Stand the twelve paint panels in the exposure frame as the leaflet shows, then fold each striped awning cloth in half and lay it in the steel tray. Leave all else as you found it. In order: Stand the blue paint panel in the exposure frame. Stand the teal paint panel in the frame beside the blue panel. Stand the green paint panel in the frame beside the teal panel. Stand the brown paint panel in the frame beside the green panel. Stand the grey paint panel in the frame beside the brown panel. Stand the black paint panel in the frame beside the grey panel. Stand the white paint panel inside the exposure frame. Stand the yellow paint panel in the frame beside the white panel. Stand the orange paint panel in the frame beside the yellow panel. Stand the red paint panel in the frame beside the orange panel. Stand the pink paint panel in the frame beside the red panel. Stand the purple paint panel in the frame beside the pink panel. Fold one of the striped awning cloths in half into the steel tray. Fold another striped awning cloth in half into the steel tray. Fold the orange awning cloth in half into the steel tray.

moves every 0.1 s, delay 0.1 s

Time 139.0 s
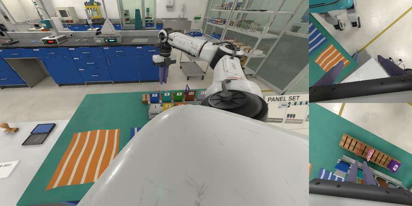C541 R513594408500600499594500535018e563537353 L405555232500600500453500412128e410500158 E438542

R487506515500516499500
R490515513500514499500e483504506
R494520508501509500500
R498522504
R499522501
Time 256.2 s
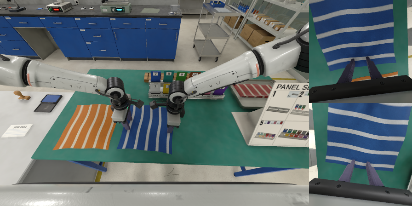C551 R519634316500600500509500600043e578521303 L465633320500600500492500400043e404529297 E500552

R500503500500500500496
hold
R500503500500500500497 L500504500500500500495
hold
L500503500
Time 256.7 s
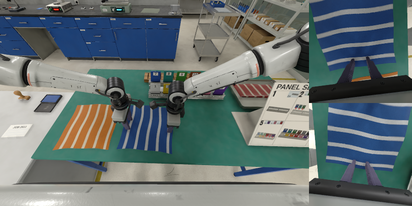C551 R519633316500600500509500600037e578521303 L465633320499600500492500400043e404529297 E500552

hold
hold
hold
R500503500500500501497 L500504500500500499496
hold
R500504500 L500503500
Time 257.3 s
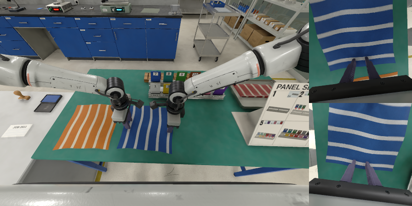C551 R519633316500600500509500600037e578521303 L465633320500600500492500400035e404529297 E500552

hold
R500503500
L500504500
R500503500500500500496 L500504500500500500495
hold
L500503500
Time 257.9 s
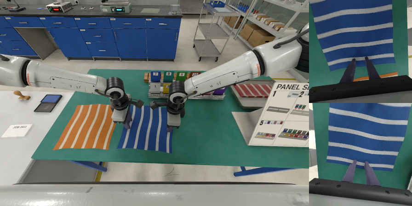C551 R519633315500600500509500600031e578521303 L465633320500600500492500400035e404529297 E500552

hold
R500503501500500500495 L499503501500500500496
hold
R500502501500500500496 L499504500500500500495
hold
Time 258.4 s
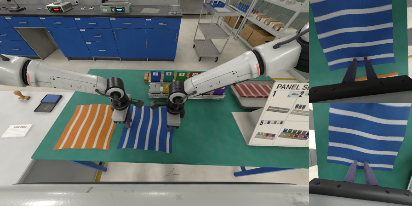C551 R519633316500600500509500600026e578521303 L465633320500600500491500400027e404529297 E500552

R500503500500500500496 L499504500500500500496
L499503500
R500503500500500500497
hold
R500503500500500500497 L499504500499500500495
